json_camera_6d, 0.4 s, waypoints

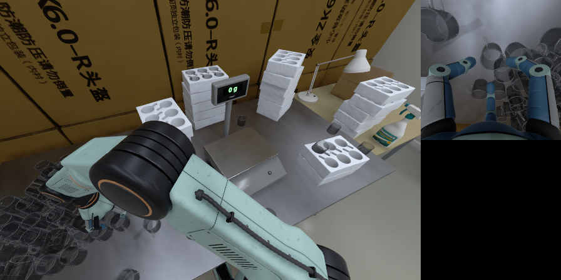R -365 282 581, 1 68 73, -100 -1 2, 62, tips 0 -39 147, 34 20 147, -34 20 147. Base. Head -22 47. Camera 1505, 0 -68 -73
{"arm": {"position": [-0.365, 0.282, 0.581], "rotation": [-0.022, 0.732, -0.681, -1.000, -0.009, 0.022], "gripper": 0.062, "thumb": [0.000, -0.039, 0.147], "index": [0.034, 0.020, 0.147], "middle": [-0.034, 0.020, 0.147]}, "base": [0.000, 0.000, 0.000], "head": [-0.387, 0.820]}

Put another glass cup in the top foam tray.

{"arm": {"position": [-0.364, 0.315, 0.615], "rotation": [-0.022, 0.733, -0.680, -1.000, -0.012, 0.020], "gripper": 0.062, "thumb": [0.000, -0.039, 0.147], "index": [0.034, 0.020, 0.147], "middle": [-0.033, 0.020, 0.147]}, "base": [0.000, 0.000, 0.000], "head": [-0.386, 0.820]}
